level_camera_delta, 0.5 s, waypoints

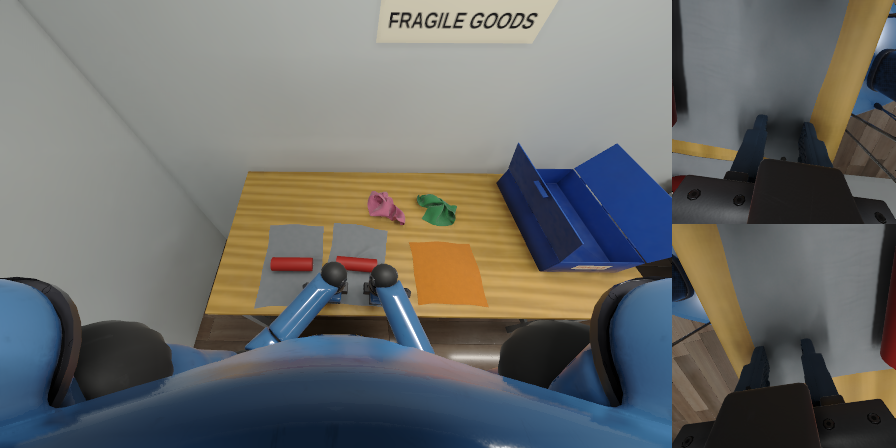R 138 849 213, 0 100 0, 7 0 100, 36. L -6 850 219, 0 100 0, -7 0 -100, 36. Base. Head 0 58. Camera 866, 0 85 53, 100 0 0

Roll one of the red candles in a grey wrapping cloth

R500501500 L500506500 B500500500
